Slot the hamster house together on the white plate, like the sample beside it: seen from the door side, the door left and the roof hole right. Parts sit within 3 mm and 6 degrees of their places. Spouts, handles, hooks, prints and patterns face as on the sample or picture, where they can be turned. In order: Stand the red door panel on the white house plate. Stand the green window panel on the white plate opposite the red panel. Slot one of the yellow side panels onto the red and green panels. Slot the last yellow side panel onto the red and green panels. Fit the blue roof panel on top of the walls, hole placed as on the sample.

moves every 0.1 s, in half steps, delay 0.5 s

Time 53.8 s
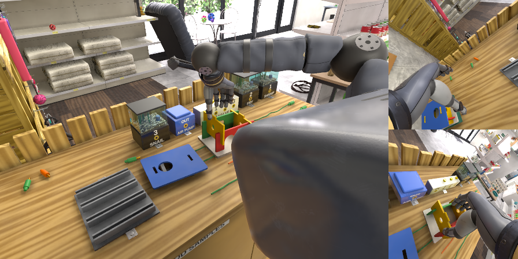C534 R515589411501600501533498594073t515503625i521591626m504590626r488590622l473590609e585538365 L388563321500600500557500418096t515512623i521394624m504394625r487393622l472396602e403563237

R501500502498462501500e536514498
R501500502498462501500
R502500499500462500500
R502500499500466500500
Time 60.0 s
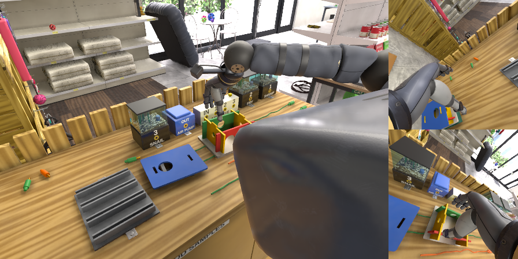C534 R513589408500600500473500596089t514495624i521598626m503599626r488599622l473593608e598543365 L388563321500600500557500418096t515512623i521394624m504394625r487393622l472396602e403563237

R479510478499540498500e442486496
R477510480500538500500e441488495
R479510478500538500500e442490493
R479510478500540500500
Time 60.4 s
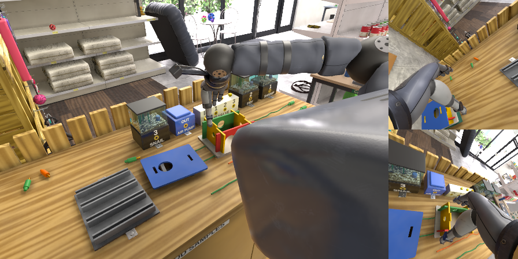C534 R508589404500600501502500600096t515488623i521601626m504606626r488606622l472603603e586537364 L388563321500600500557500418096t515512623i521394624m504394625r487393622l472396602e403563237

R479508478500540500500
R479510478500538500500
R479512478500538500500
R479518478498538501500
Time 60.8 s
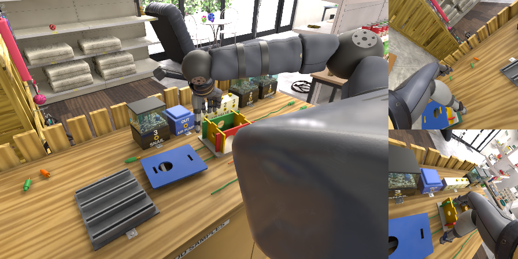C534 R503592399500600501531499595096t516488623i521601626m504606626r488607622l473601604e574535363 L388563321500600500557500418096t515512623i521394624m504394625r487393622l472396602e403564237

R477520480498540501500
R477526480499540498500e444514492
R479532478499538498500e447516493
R480546480500534500500e453524498
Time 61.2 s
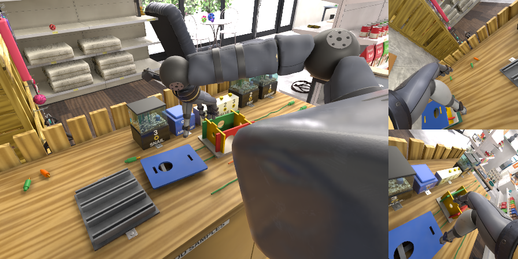C534 R499594394500600501557499582096t516488623i521601626m504606626r488607622l473601604e562535362 L388563321500600500557500418096t515512623i521394624m504394625r487393622l472396602e403563237

R482556483500530500500
R490554490500520500500
R496544495500510500500
R500526497
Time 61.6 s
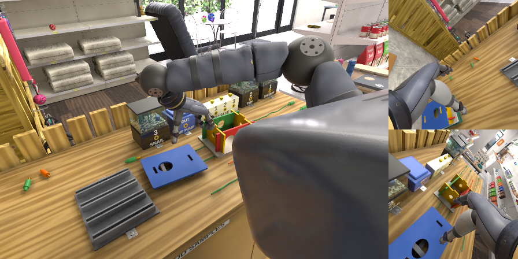C534 R494599390500600500579500562096t516488623i521601626m504606626r488607622l473601604e550538361 L388563321500600500557500418096t515512623i521394624m504394625r487393622l472396602e403563237

hold
hold
hold
hold
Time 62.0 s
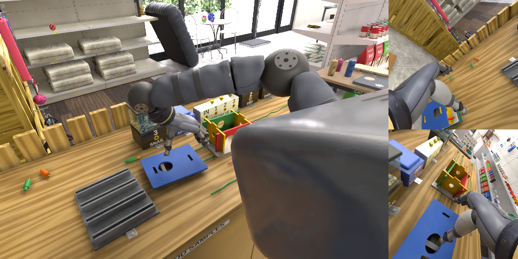C534 R491610387500600500589500546096t516488623i521601626m504606626r488607622l473601604e544544362 L388563321500600500557500418096t515512623i521394624m504394625r487393622l472396602e403563237

hold
hold
R500500500
hold
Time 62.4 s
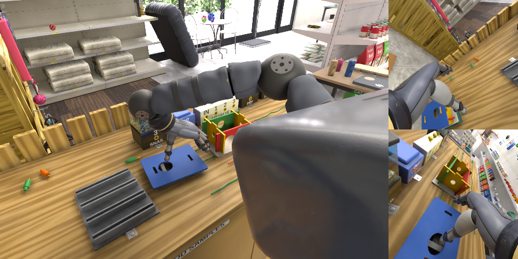C534 R491612386500600500589500545096t516488623i521601626m504606626r488607622l473601604e544545362 L388563320500600500557500418096t515512623i521394624m504394625r487393622l472396602e403563237

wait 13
R500512500
R500524500
R500530500
R502530499
R502524499
R500516500
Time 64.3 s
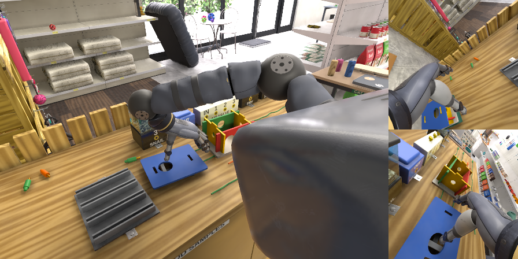C534 R491612387500600500589500545096t516488623i521601626m504606626r488607622l473601604e544545362 L388563321500600500557500418096t515512623i521394624m504394625r487393622l472396602e403563237

hold
hold
Rt499509502i500499500m500496500r500496500l500495502
Rt499510502i500491500m500488500r500488500
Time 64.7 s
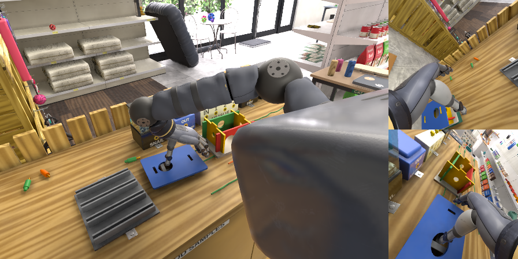C534 R491618386501600500589500545096t516488623i521601626m504606626r488607622l473601604e543548363 L388563321500600500557500418096t515512623i521394624m504394625r487393622l472396602e403563237

Ri500495500r500488500l500495503
Rt500501500i500505498m500502499r500496500l499503499
Rt501506502i500505500m500505500l499505498
Rt500510502i500501501m500503500
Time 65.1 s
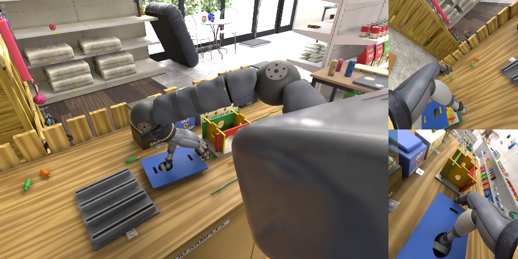C534 R491620386500600500589500545096t516488623i521601626m504606626r488607622l473601604e543549364 L388563321500600500557500418096t515512623i521394624m504394625r487393622l472396602e403563237

Rt500512502i500496502r500499500
hold
Ri500495501m501498500
Rr500497501l500499500
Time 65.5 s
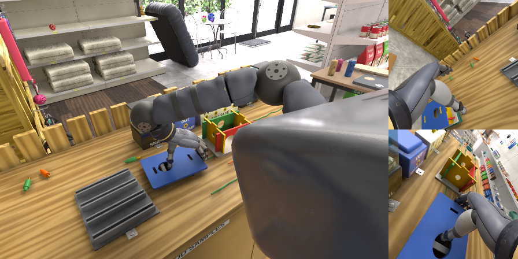C534 R491620386500600500589500545090t515494624i521600625m504599625r488597622l473596607e543549364 L388563321500600500557500418096t515512623i521394624m504394625r487393622l472396602e403563237

Rt500509500i500495501
R500496500m500498500
R500478500i500495501m500497500r500498500
R500454500l500500501e506474488
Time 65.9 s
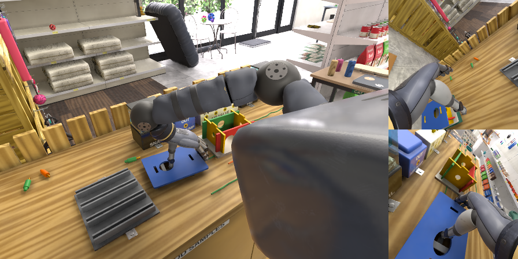C534 R491620386500600500589500545087t515499626i521601626m504601625r487599621l472598606e543549364 L388563321500600500557500418096t515512623i521394624m504394625r487393622l472396602e403563237

R501424502501496502500t499509501e512460483
R504404502500492500500e517456482
R508414511500480500500e526460488
R511438522500468500500e534468495
